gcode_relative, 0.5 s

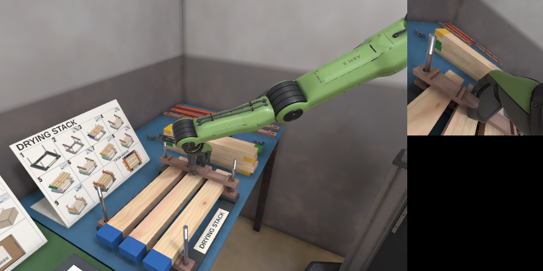R 386 -590 84, 0 -1 -100, -94 -35 0, 26, tips 16 26 124, 24 67 126, 7 67 125, -10 43 55. Base. Camera 844 -78 609, -60 -63 -50, -74 68 3

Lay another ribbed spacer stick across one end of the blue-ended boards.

G91 G1 X-0.1 Y0.4 Z-2.0 A0.0 B0.0 C0.0 S11.1
M100 (thumb) -0.4 -5.4 2.1
M100 (index) -0.4 1.9 0.9
M100 (middle) -0.2 2.5 1.1
